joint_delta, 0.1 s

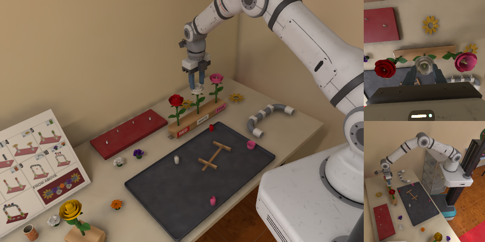R joints -10 60 68 0 52 -10, 734 113 916, 1 0 -100, 34 -94 0, 42. Torso joints 596. Base. Camera -202 500 1553, 73 -24 -63, -36 -93 -6

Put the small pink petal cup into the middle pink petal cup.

R502476527500496498500 B500500500
